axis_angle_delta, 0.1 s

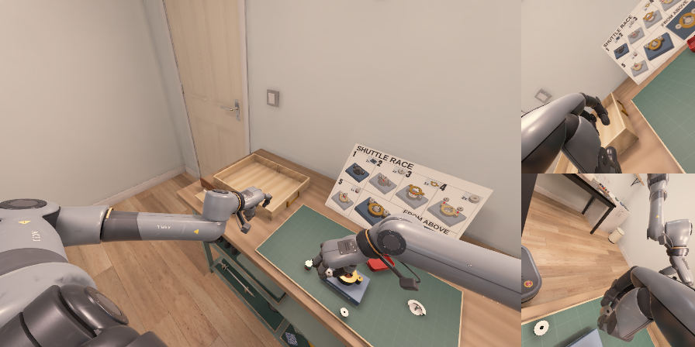R 466 23 913, 11 6 -99, -42 91 1, 12, tips 17 33 123, 25 61 124, 6 61 124, -14 43 56. L 558 304 927, 34 6 -94, -92 21 -32, 20, tips 17 -21 108, 26 -72 109, 6 -44 75, -13 -40 66. Camera 126 44 1440, 71 41 -57, 50 -87 0

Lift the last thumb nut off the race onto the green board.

right position: -1.0 0.2 -0.8; rotation: 0.03 0.25 -0.97 9.8; gripper: 0.0; thumb: 0.1 1.0 -0.3; index: 0.0 -0.6 -0.2; middle: 0.0 -0.4 -0.1; ring: 0.0 0.0 0.0
left position: 0.0 0.1 -0.1; gripper: 2.1; thumb: 0.0 0.0 0.0; index: 0.0 0.0 0.0; middle: 0.0 0.0 0.0; ring: 0.0 0.0 0.0
